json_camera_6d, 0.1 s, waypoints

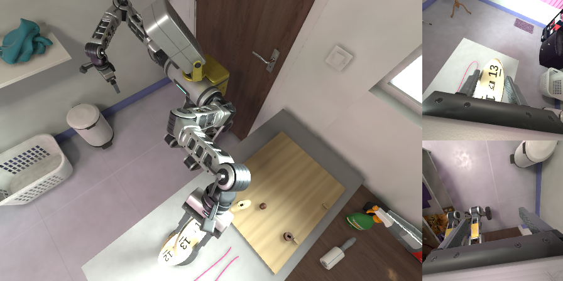R -526 -299 1080, -8 45 89, -66 -69 30, 110. L -55 246 519, -49 80 35, -78 -58 23, 55. Base. Camera 1827, 8 -45 -89
{"right": {"position": [-0.526, -0.299, 1.080], "rotation": [-0.751, 0.559, -0.351, -0.655, -0.694, 0.297], "gripper": 0.110}, "left": {"position": [-0.055, 0.246, 0.519], "rotation": [-0.386, 0.162, -0.908, -0.781, -0.581, 0.228], "gripper": 0.055}, "base": [0.000, 0.000, 0.000]}

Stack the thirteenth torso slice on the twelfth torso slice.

{"right": {"position": [-0.526, -0.299, 1.080], "rotation": [-0.751, 0.559, -0.351, -0.655, -0.694, 0.297], "gripper": 0.110}, "left": {"position": [-0.089, 0.273, 0.513], "rotation": [-0.415, 0.129, -0.901, -0.740, -0.624, 0.251], "gripper": 0.045}, "base": [0.001, 0.000, 0.000]}
